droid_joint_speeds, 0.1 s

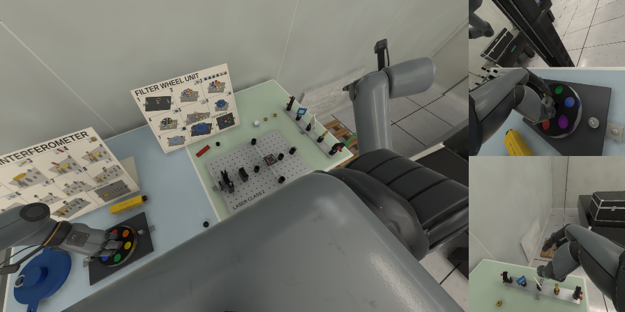R joints -24 28 45 134 17 -83 86, 337 -624 319, 64 -5 -77, -9 -100 -1, 19, tips 17 22 123, 26 71 125, 6 44 75, -13 40 66. L joints 56 94 -94 118 122 -59 -118, 307 343 61, 1 0 -100, 65 76 1, 21, tips 18 -28 123, 25 -65 124, 6 -66 124, -13 -40 64. Torso joints 794. Base. Head -28 60. Camera 109 -31 671, 44 -23 -87, -47 -88 0

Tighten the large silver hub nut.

[0.00, -0.01, 0.00, 0.00, 0.00, 0.01, 0.00, 0.80, 0.000, 0.000, 0.000, 0.000, 0.000, 0.000, 0.000, 0.000, 0.000, 0.000, 0.000, 0.000, 0.08, -0.39, 0.03, 0.09, -0.80, -0.81, -0.77, 0.94, 0.000, 0.000, 0.000, 0.000, 0.000, 0.000, 0.000, 0.000, 0.000, 0.000, 0.000, 0.000, 0.002, 0.000, 0.000, 0.00, 0.00, 0.00]
